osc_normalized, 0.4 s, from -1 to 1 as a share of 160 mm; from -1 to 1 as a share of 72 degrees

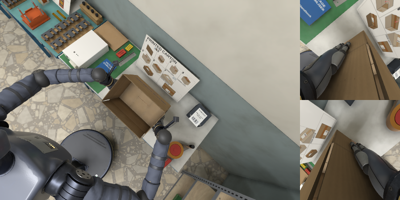R 510 -333 1031, 36 84 -41, 18 -50 -85, 31, tips 55 104 75, 27 144 96, 4 155 100, -17 146 95, -40 125 83. L 554 -148 1029, -5 -90 -42, -38 -38 84, 30, tips 56 -103 75, 27 -143 97, 5 -153 102, -17 -145 98, -39 -123 85. Base. Camera 284 -319 1969, 30 3 -95, 49 -86 13

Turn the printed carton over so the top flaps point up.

[0.095, -0.025, -0.156, 0.056, 0.260, 0.007, 0.42, 0.007, -0.004, 0.001, 0.004, -0.005, 0.007, 0.000, 0.000, 0.000, -0.003, -0.025, 0.037, 0.000, 0.000, 0.000, 0.100, -0.029, -0.154, 0.057, 0.262, -0.002, 0.43, -0.012, 0.000, 0.000, 0.000, 0.000, 0.000, 0.000, 0.000, 0.000, -0.003, -0.006, -0.018, -0.001, 0.007, -0.001, 0.000, 0.000, 0.000]
